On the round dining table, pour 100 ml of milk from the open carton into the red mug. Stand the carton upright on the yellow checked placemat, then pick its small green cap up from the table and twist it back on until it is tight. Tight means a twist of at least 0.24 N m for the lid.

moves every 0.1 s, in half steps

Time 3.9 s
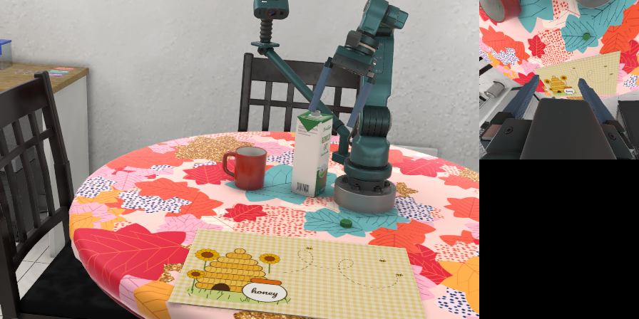C519 R553585565467592481582518446080

hold
R498502504500508498500
R493504507500522496500
R489506517499546492500
R482508525499570490500
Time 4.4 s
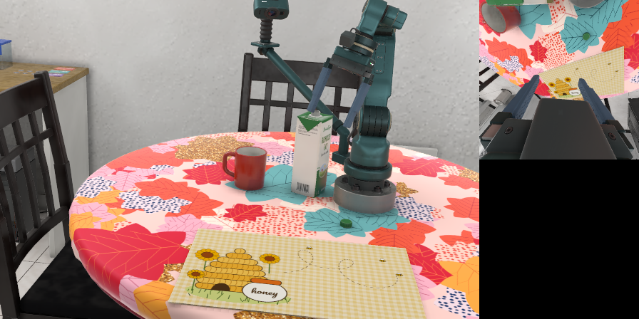C519 R552586566467593486573516433080

R477512536497594488500
R474514544497612488500
R474516550497626490500
R476516552499632492500
R480516555500634496500
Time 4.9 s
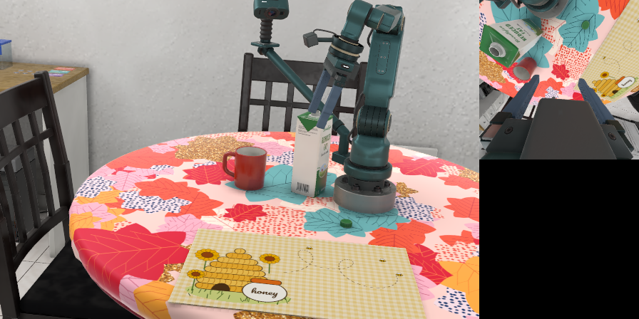C519 R546589576474596511498511401080

R484514555502632500500
R488514555506632502500
R491512555507632507500
R494512554511634509500
R498512554515632511500
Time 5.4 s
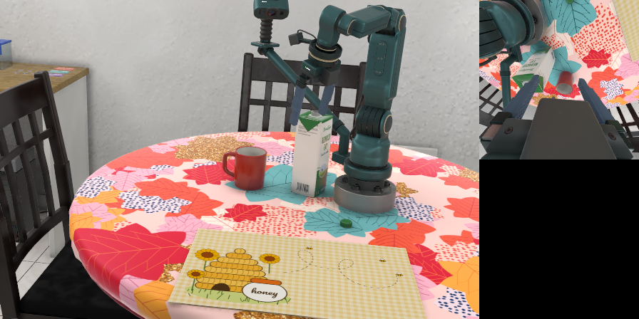C519 R544592588493594532416512446080

R500512554519632512500
R504512552523630514500
R506510549525622514500
R507508543525608512500
R505506533521586510500
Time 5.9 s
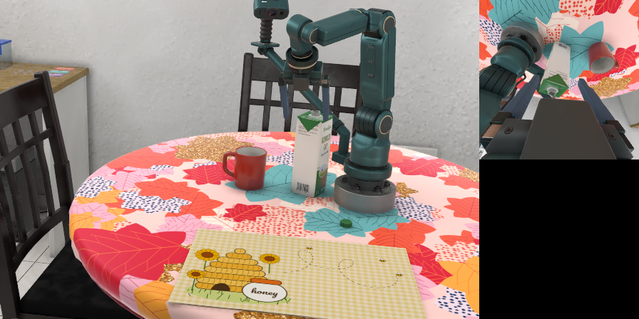C519 R545594598520589542406505533080

R504504522517562507500
R505502514512536505500
hold
R502500502502506502500
R500500500
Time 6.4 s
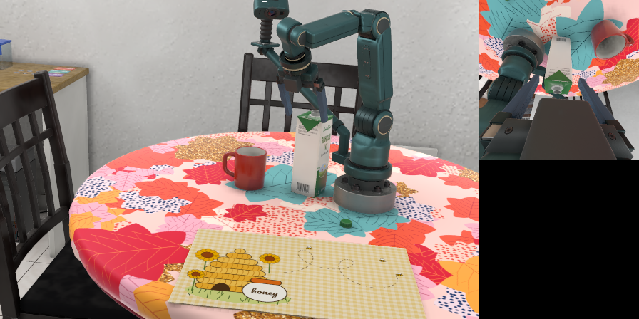C519 R546595601527587542416500554080

hold
hold
R504508504
R507516511
R514532521
R522544530
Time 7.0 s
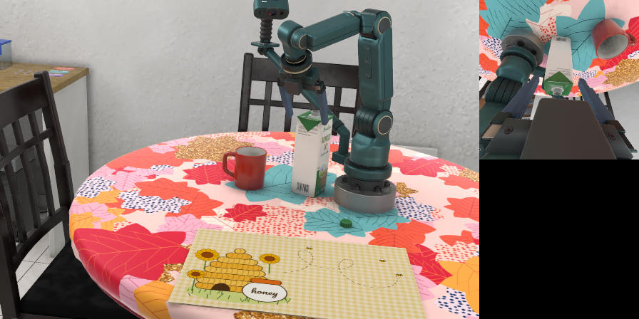C519 R547597602526587542416500554080

R527556538500502500500
R529564542
R527562542
R525556536
R520542528
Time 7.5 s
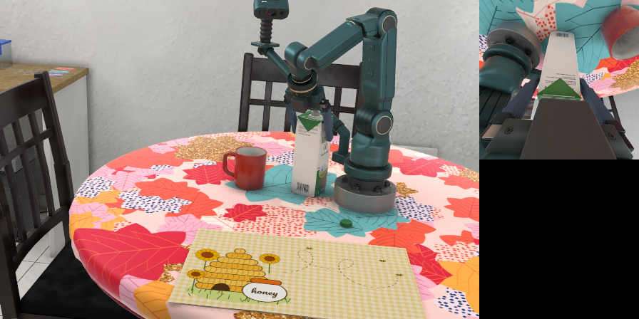C519 R552610610527587542416500554080

R513530519
R505516510
hold
hold
hold
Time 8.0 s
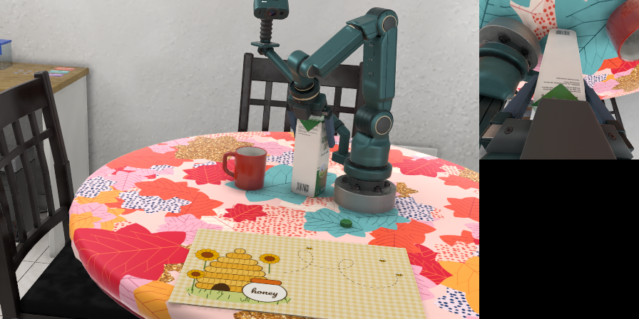C519 R554614613527587542416500554080

R502500500500500500494
hold
R500500500500500500494
hold
R500500500500500500494
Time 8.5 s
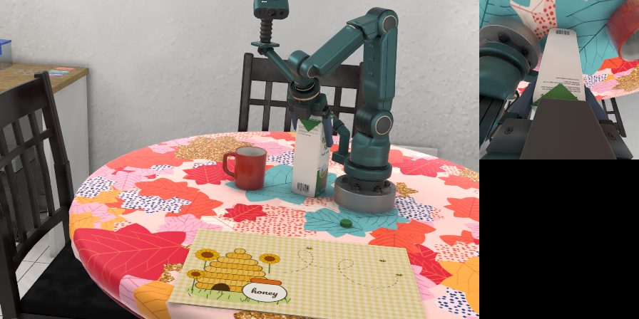C519 R554614613527587542416500554068

R500500500
hold
hold
R500488500500500500494
R498472500
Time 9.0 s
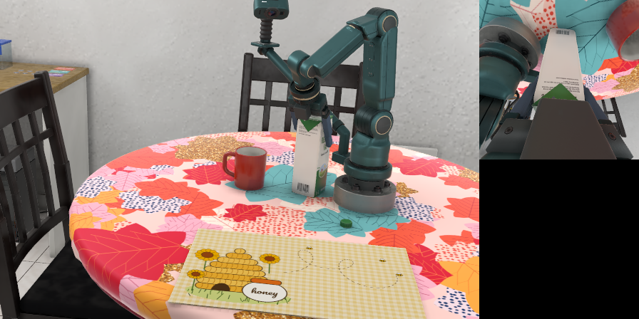C519 R554614613527587542416500554065

R494448502
R486428505500498500500
R469408508500496500500
R453396512502494500500
R441392515502494500500
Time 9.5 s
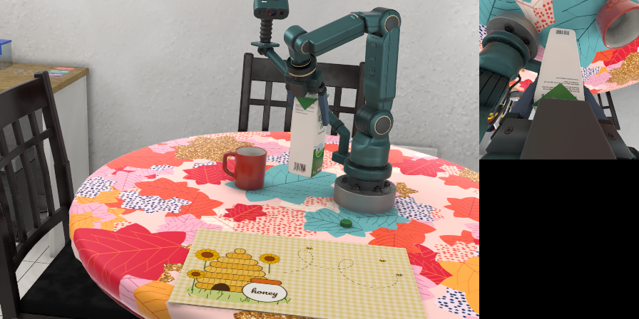C519 R550598614526587542415500553065

R434396519502494502500
R416424521505492508500
R395454528511490517500
R377478530518488530500
R369488532523486540500
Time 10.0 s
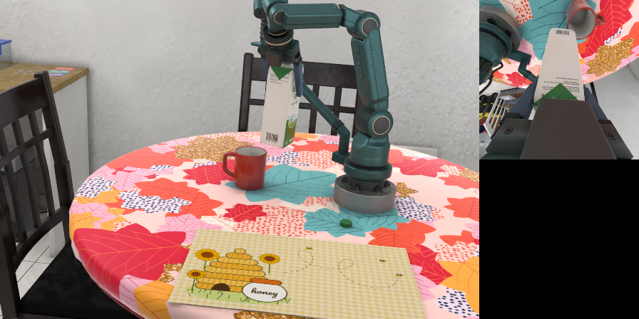C519 R531584619517586547413491548065

R367494531526488552500
R373502528527488558500
R390522523527490560500
R408542519526492556500
R431564510520492548500
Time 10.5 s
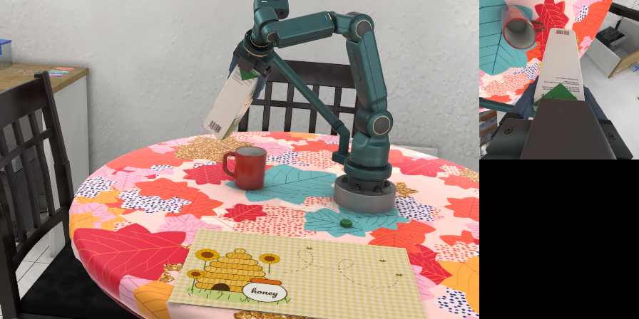C519 R506586625481574564421449535065

R449578506515494539500
R466582501511494533500
R476578500510496529500
R484566499506498525500
R488554497504498520500
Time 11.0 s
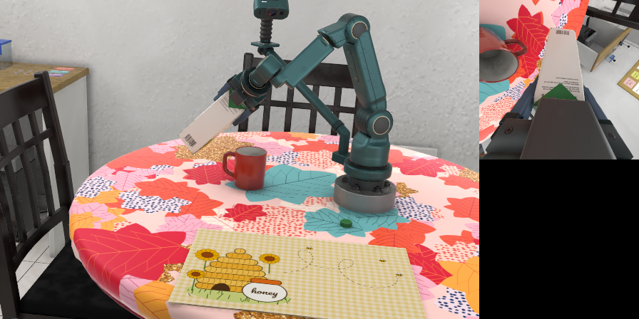C519 R498602627462560571435428526065

R492540497503498514500
R494528500503498510500
R498516500502500506500
hold
hold
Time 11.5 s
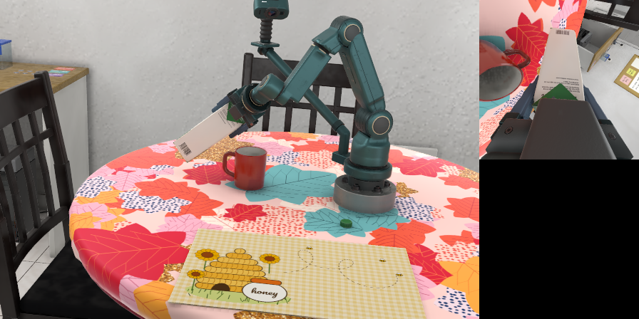C519 R497608627458556571440424525065

hold
R498502500504500506500
R498508500505500510500
R496510502509500519500
R496508502512500527500
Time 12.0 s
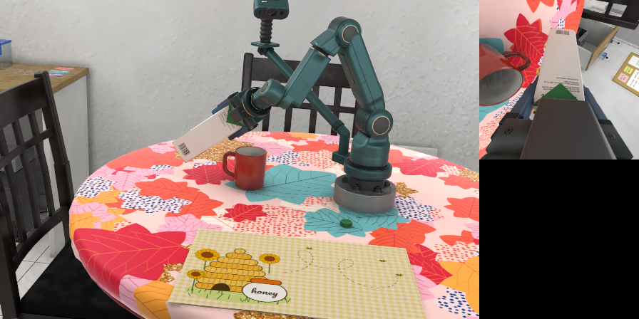C519 R497610627456553572444421523065

R494500502515500535500
R494494502517500541500
R494490502516500545500
R496488502518500548500
R498488500518500548500
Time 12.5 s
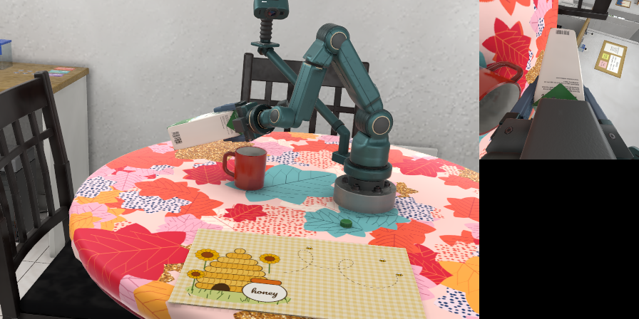C519 R495609627444529577469406512065

R498488498518500548500
R498482498516500545500
R500476498517500541500
R502474500513500535500
R504476500512500527500
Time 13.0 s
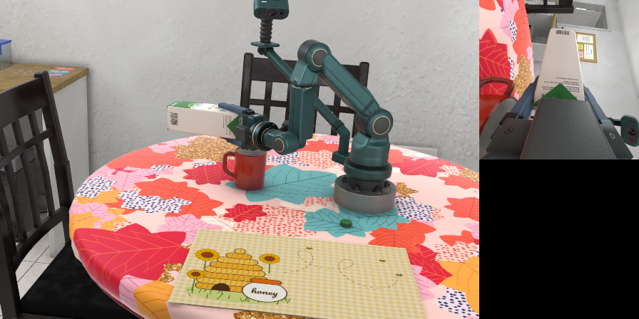C519 R495606627439501579499400500065

R502482500507500519500
R502488500505500510500
hold
hold
hold
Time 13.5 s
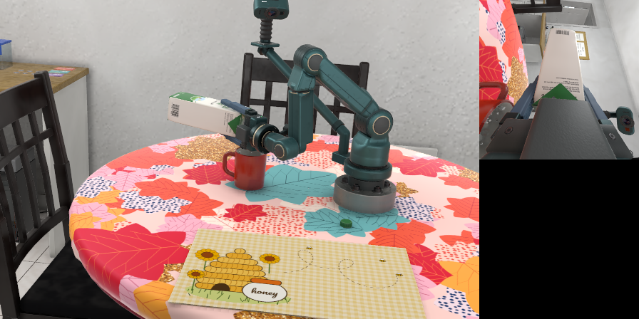C519 R496604627439493579507400497065

R500498500502500502500
hold
hold
hold
R500498500500500502500
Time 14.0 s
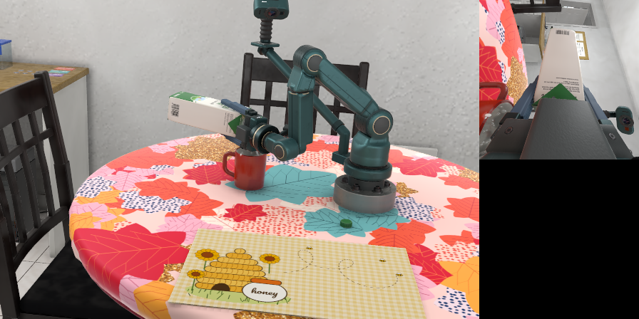C519 R496604627439492579508400496065

hold
R500496500
R500496500502500502500
hold
hold
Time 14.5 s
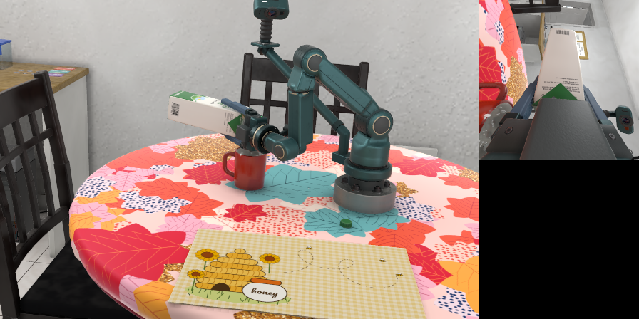C519 R496603627439492579508400496065

hold
R500498500500500502500
hold
hold
R500498500502500502500
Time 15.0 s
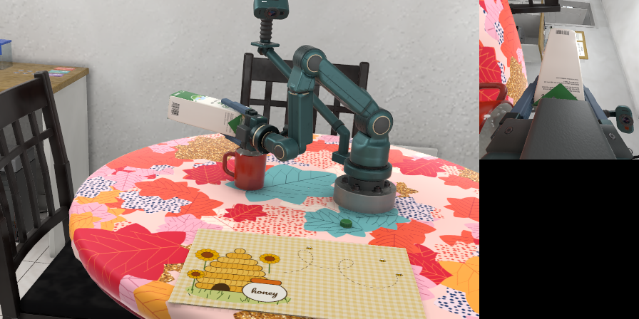C519 R496603627439492579509400497065

hold
hold
R500496500
R500498500500500502500
R500500500500500500500
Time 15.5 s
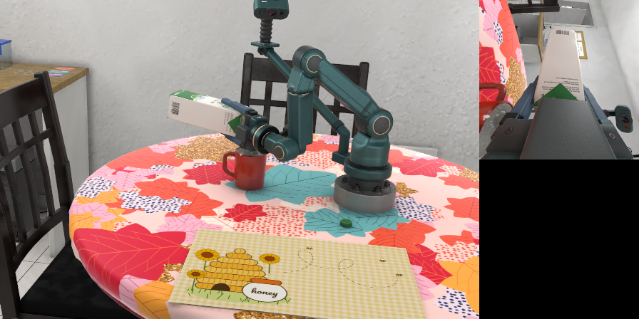C519 R496603627439491579509401496065

R498504500498500496500
R498512500495500486500
R496520502490500477500
R498524502485500467500
R498524502481500458500
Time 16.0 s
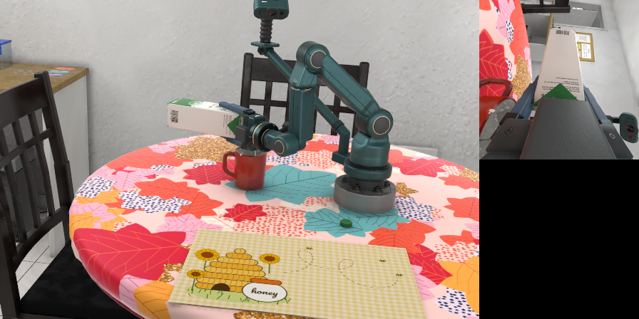C519 R495606627439503579497400501065

R502518500482500452500
R504512498482500452500
R506508496481500456500
R506506496483500461500
R504504496488498471500
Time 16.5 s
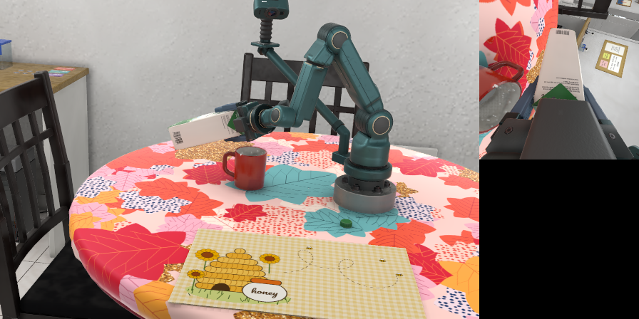C519 R496610627446535576463408516065

R504502496493498481500
hold
R500498498500500498500
hold
R500498500500500500500
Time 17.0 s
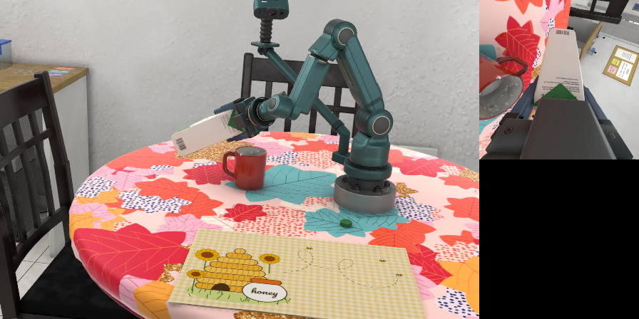C519 R497610626449543575455413519065

R500498500
R500498500
hold
hold
hold
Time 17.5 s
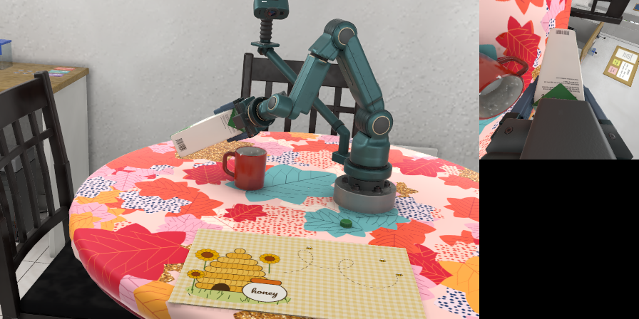C519 R497610626449543575454413519065

hold
hold
hold
hold
hold
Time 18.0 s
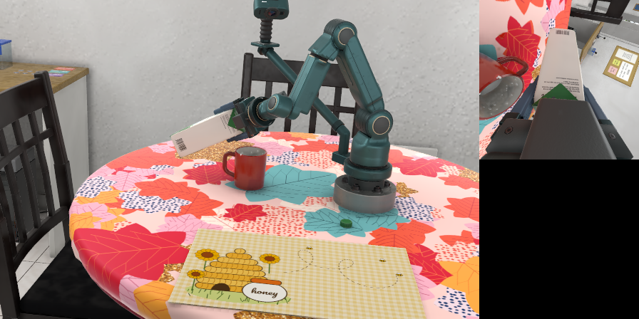C519 R497610626449543575454413519065

hold
hold
hold
hold
hold
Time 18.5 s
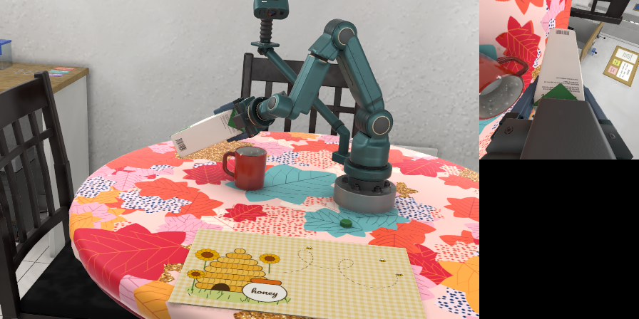C519 R497610626449543575454413519065

hold
hold
hold
hold
hold
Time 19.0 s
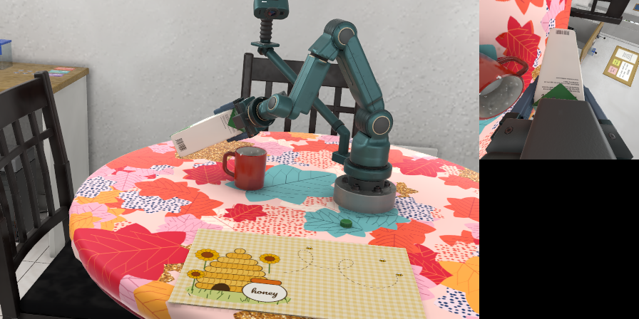C519 R497610626449543575454413519065

hold
hold
hold
hold
hold
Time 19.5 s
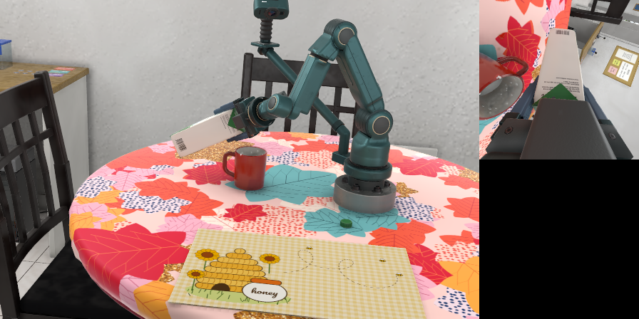C519 R497610626449543575454413519065

hold
hold
hold
hold
hold
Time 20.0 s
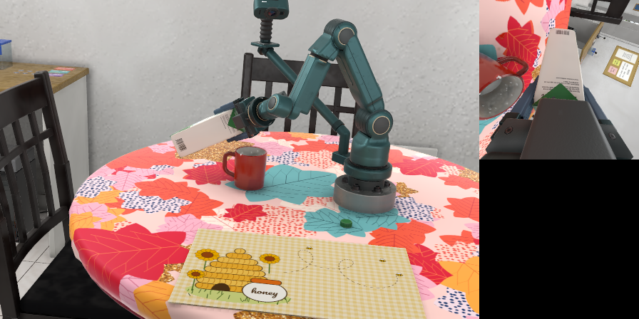C519 R497610626449543575454413519065

hold
hold
hold
hold
hold
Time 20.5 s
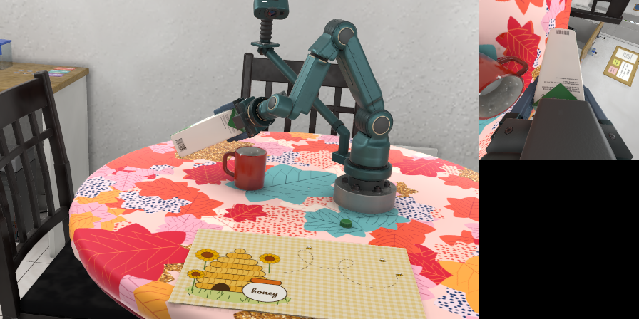C519 R497610626449543575454413519065

hold
hold
hold
hold
hold
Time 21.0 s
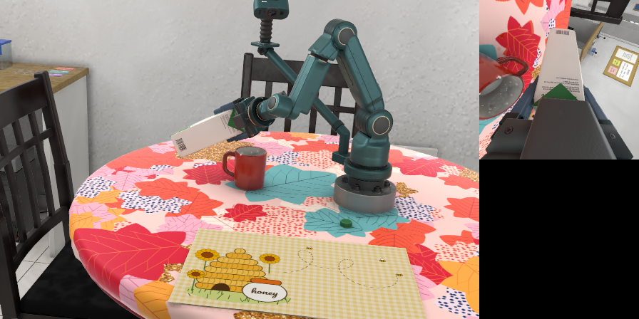C519 R497610626449543575454413519065

hold
hold
hold
hold
hold
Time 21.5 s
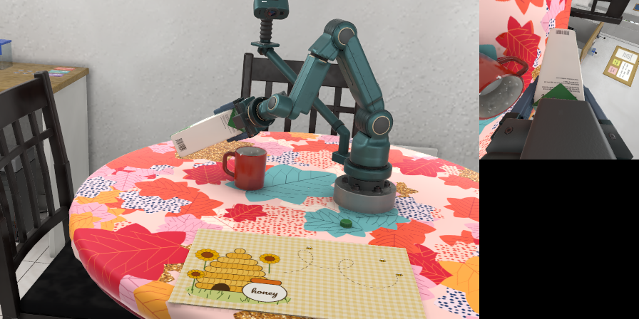C519 R497610626449543575454413519065

hold
R500494496498498496500
R501490490497494492500
R501484482493490483500
R502478474494484479500
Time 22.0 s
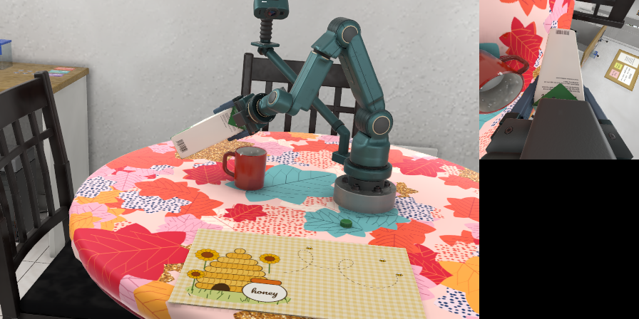C519 R497609625450547572449416519065

R503474464492478473500
R506472454492472469500
R506470446493466467500
R509472441495462465500
R511480433497456464500
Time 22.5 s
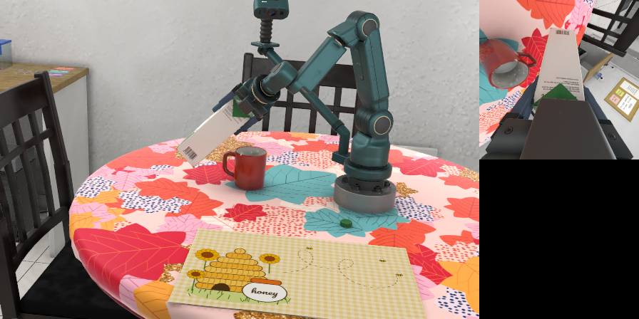C519 R498604616450564558427432512065

R514492423501448462500
R519500413503442462500
R521504409507438462500
R526506406509436465500
R528506406513434467500
